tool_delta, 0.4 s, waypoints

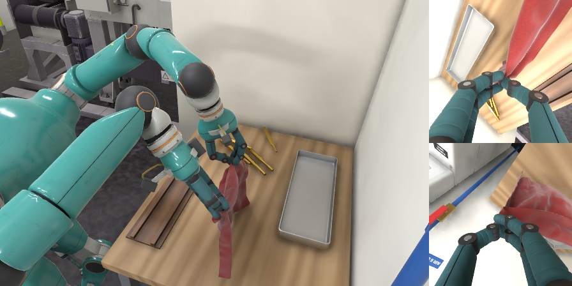R 12 456 405, 59 77 -24, -22 44 87, 0, tips 0 3 142, 12 -3 145, -12 -4 143. L 50 505 609, 36 93 8, -90 36 -24, 0, tips 0 8 145, 12 -2 145, -12 -2 146. Base. Camera 1583, 1 60 80, 100 -1 0

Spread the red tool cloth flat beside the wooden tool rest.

R486491489500500525500t500516490i500485490m500488494 L495457476515514527501t500476486i500516491m500518490 B500500500
